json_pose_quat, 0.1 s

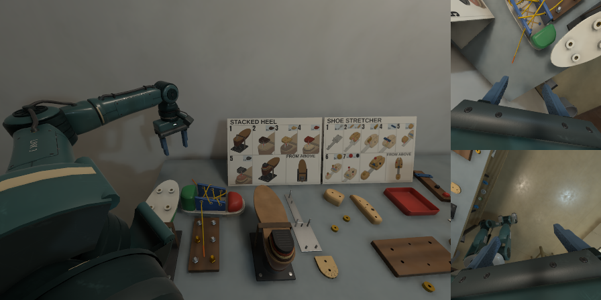R 268 -398 400, 0 0 -100, 0 -100 0, 110. L 375 577 216, 0 0 -100, -100 5 0, 70. Base. Head 43 34. Camera 94 60 587, 60 56 -56, 68 -73 0
{"right": {"position": [0.268, -0.398, 0.400], "rotation": [0.000, 1.000, 0.000, 0.000], "gripper": 0.110}, "left": {"position": [0.375, 0.577, 0.216], "rotation": [0.001, -0.689, 0.725, 0.002], "gripper": 0.070}, "base": [0.000, 0.000, 0.000], "head": [0.749, 0.600]}

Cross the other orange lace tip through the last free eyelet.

{"done": true}
